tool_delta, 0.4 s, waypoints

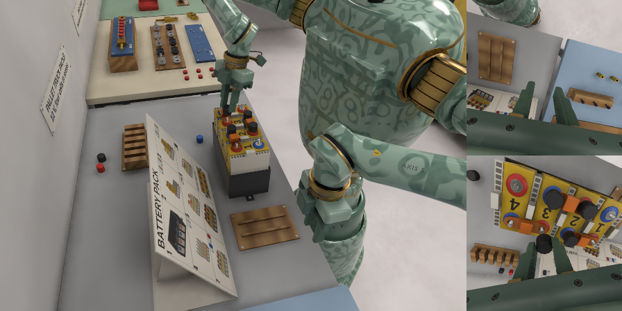R -11 542 804, -16 98 -15, 69 0 -72, 26. L 168 557 388, 0 100 0, 24 0 -97, 32. Base. Camera 772, 1 68 74, 100 -1 0

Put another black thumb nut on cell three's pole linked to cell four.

R505499517500500501474 L499500499499500499500 B500500500
